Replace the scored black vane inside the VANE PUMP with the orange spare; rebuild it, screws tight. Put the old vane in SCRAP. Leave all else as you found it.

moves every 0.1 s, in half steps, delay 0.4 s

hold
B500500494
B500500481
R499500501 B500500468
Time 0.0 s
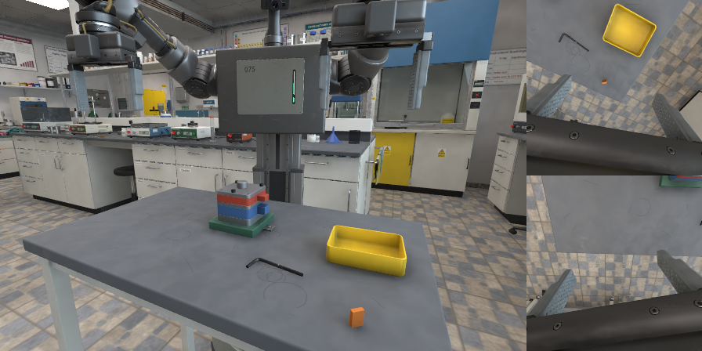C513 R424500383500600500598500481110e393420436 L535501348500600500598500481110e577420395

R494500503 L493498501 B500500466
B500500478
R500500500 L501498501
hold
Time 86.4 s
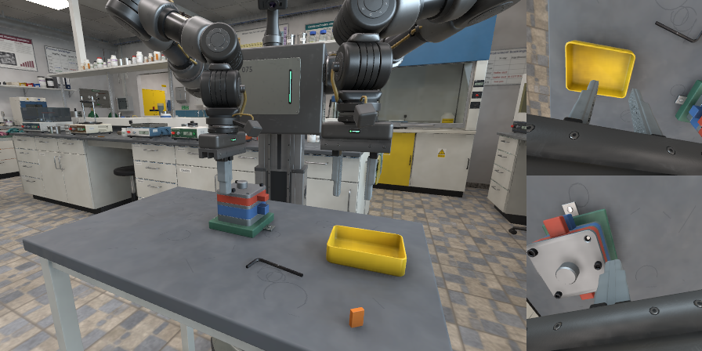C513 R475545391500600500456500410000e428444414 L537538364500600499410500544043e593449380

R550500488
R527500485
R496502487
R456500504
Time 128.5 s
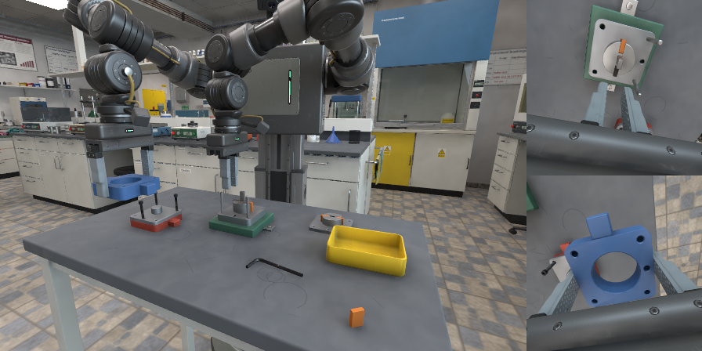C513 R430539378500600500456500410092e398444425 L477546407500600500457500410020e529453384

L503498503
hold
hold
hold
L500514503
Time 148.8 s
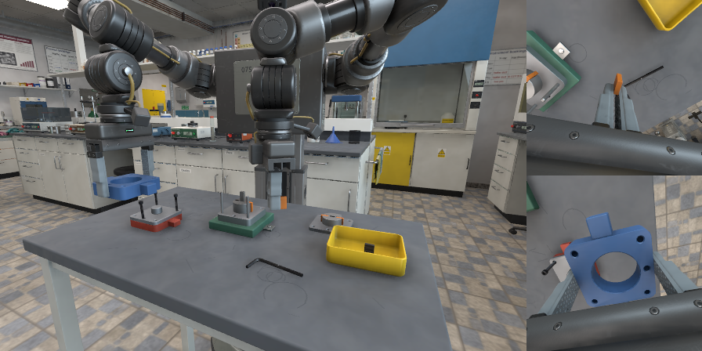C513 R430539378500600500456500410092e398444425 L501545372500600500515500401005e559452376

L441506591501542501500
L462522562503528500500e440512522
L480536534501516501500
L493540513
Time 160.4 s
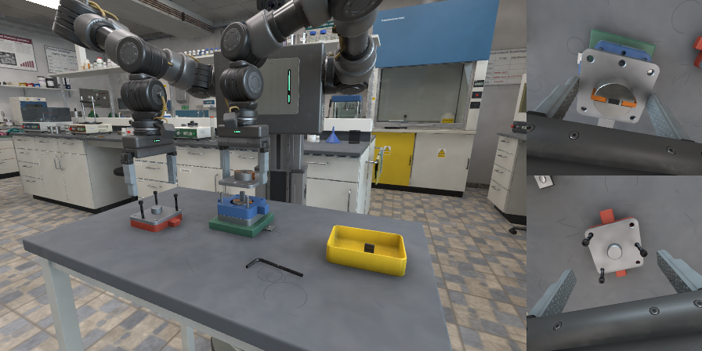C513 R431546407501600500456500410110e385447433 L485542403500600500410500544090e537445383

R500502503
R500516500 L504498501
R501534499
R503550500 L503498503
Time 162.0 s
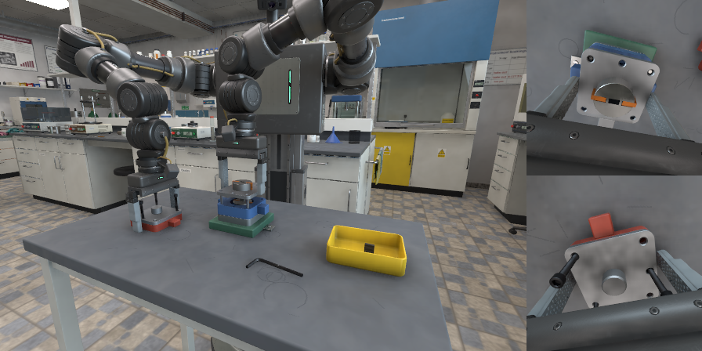C513 R431568406500600500456500410110e386464428 L485547403500600500410500544090e535450382

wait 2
R501498501 L501504501
R501498501500500500460 L501512501
R501498501500500500460 L500514503
R500498500500500500460 L500514503
R500498500500500500460 L500512503
R500500503500500500490 L501510501
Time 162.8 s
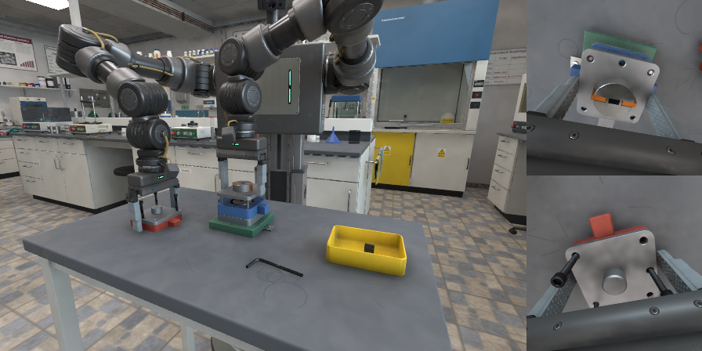C513 R431568406500600500456500410110e386464428 L485549403500600500410500544090e535450382

R500500503500498500490
R500500503500500500490e506494497
R500500503500500500500
hold
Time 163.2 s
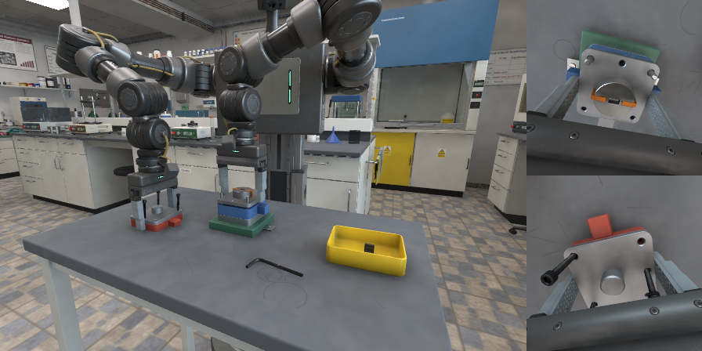C513 R431568406500600500456500410092e386464428 L485552403500600500410500544090e534454382

hold
hold
hold
hold
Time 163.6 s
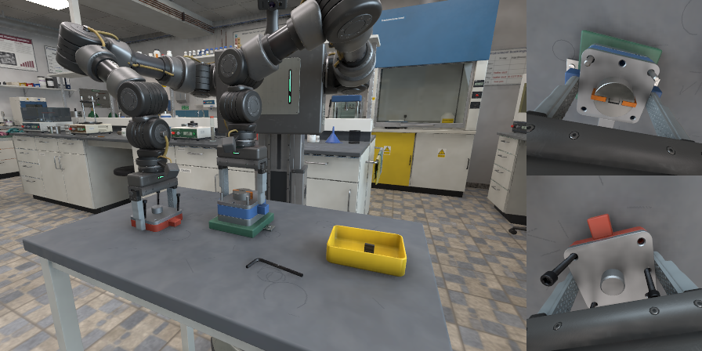C513 R431568406500600500457500410092e386463428 L485553403500600500410500544090e534454381

hold
L500500503500500500520
hold
hold
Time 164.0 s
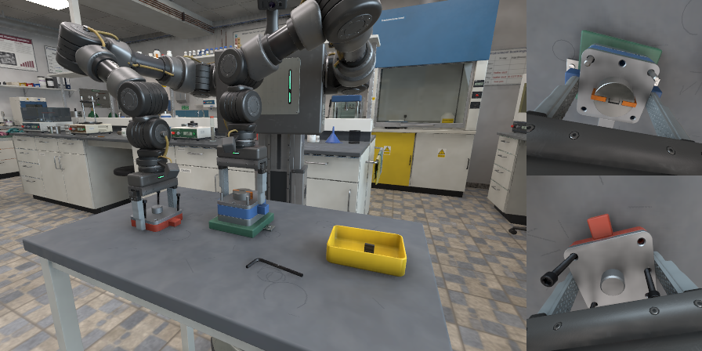C513 R431568406500600500456500410092e386463428 L485553403500600500410500544090e534454381

hold
hold
hold
R500492500 L501492499
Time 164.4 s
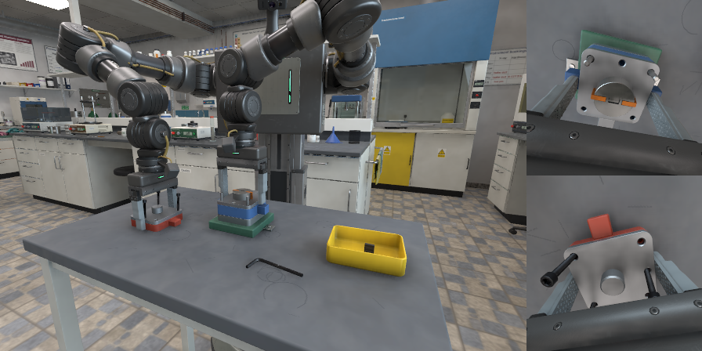C513 R431568406500600500456500410092e386463428 L485553403500600500410500544101e534455381

R500474500 L501476499
R501452499 L507458493500500500460
R504426499 L519446479500500500460
R510406502 L533450459500500500460e545456498
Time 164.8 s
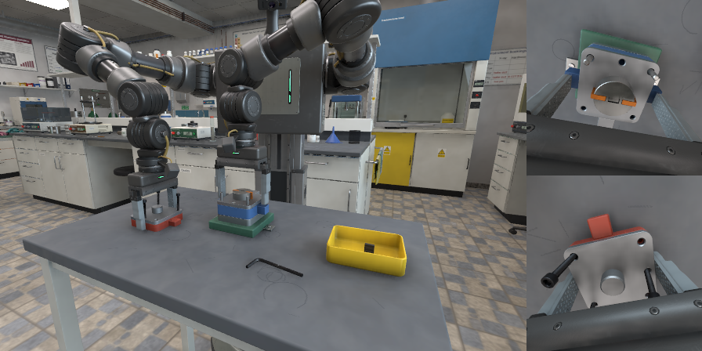C513 R431568407500600500457500410092e386463428 L485553403500600500410500544110e534455381

R523400500 L549466433500500500460
R541402496 L558482416500500500460
R561412494 L561492410500500500460
R579416493 L564492408
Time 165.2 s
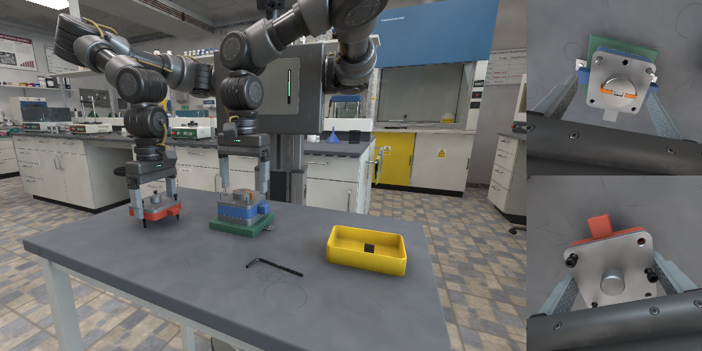C513 R431559406500600500456500410092e385458429 L487544400500600500410500544086e538449381

R595430494e575450474 L562490412
R603444494e587462469 L563490410
R608466493e592474466 L561492413
R610480493e597488465 L555492419
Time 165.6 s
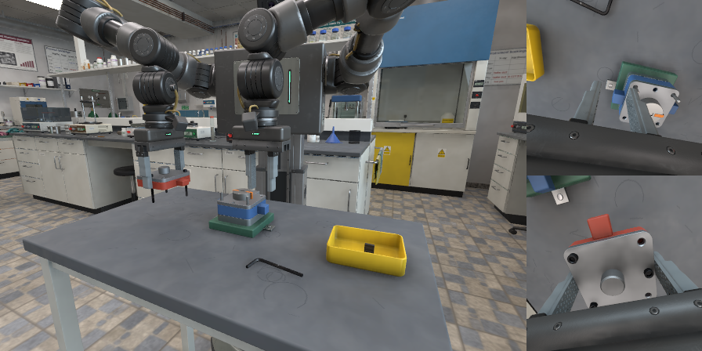C513 R440541406500600500456500410092e390445430 L498541383500600500410500544028e552445379

R613488493e601496466 L543494438
R606494494e597504470 L527496462
R591504496e585510476 L513498485
R568516498e565516481
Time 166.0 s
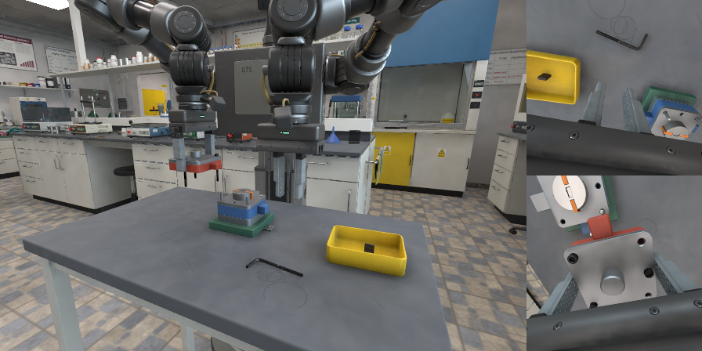C513 R461533404500600500456500410092e406437424 L511539364500600500410500544024e565444378

R537526501e540522486 L497498503
R511526500e517520492
R499512501e503508497
hold
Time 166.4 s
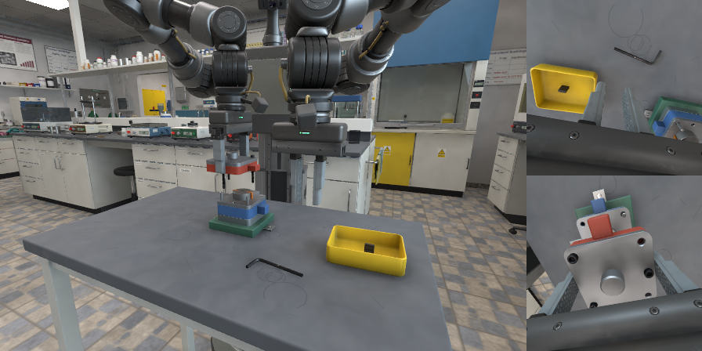C513 R480533403500600501456500410092e426438417 L516539357500600500410500544024e569444378

R500490503
hold
hold
hold
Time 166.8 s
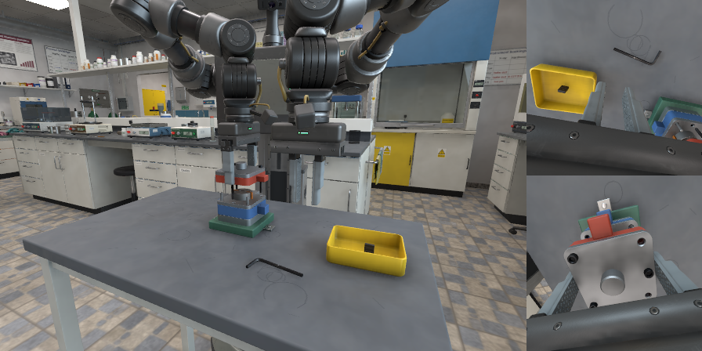C513 R485540403500600500456500410092e431443415 L516539357500600500410500544024e569444378

R501496501
R503500500
hold
R501494501
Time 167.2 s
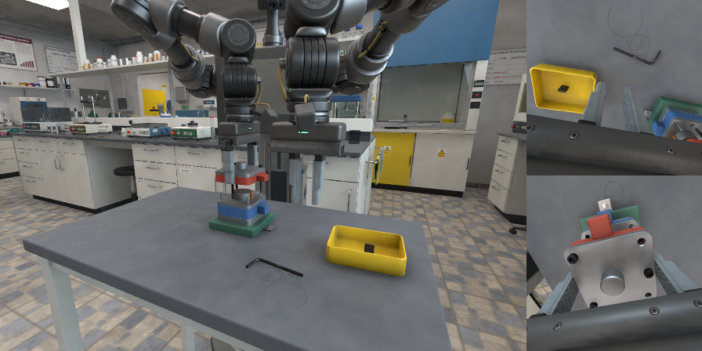C513 R485539403500600500456500410092e431443415 L516538357500600500410500544024e569444378

R501494501
R500498503
R500500503
R500504503
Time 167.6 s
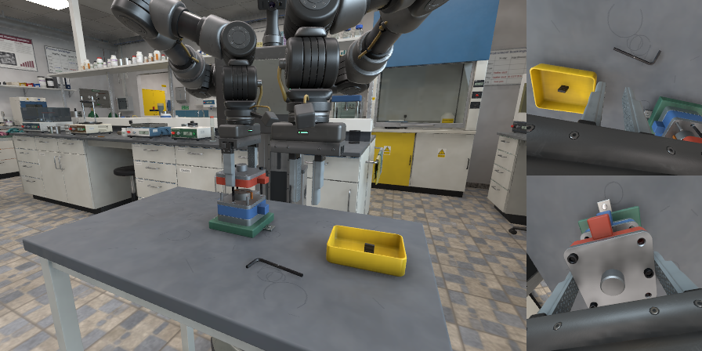C513 R485541402500600500457500410092e431444414 L516538357500600500410500544024e569444378

R501512501
R500520500
R499522501
R499518501
